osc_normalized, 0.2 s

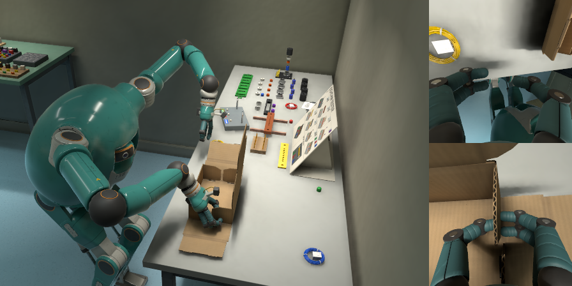R 557 -113 7, 59 11 -80, 16 -99 -3, 0, tips 0 -9 128, 12 6 131, -12 7 124. L 363 249 75, 5 -34 -94, 13 -93 34, 37, tips 0 28 129, 12 -26 131, -12 -26 130. Base. Camera 844 -1061 943, -27 80 -53, 94 34 3

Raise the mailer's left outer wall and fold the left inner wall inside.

[0.000, 0.000, 0.000, 0.000, 0.000, 0.000, 0.99, 0.000, 0.000, 0.000, 0.000, 0.000, 0.000, 0.000, 0.000, 0.000, 0.096, 0.014, -0.028, -0.028, 0.000, 0.000, 0.42, 0.000, 0.000, 0.000, 0.000, 0.000, 0.000, 0.000, 0.000, 0.000, 0.000, 0.000, 0.000]
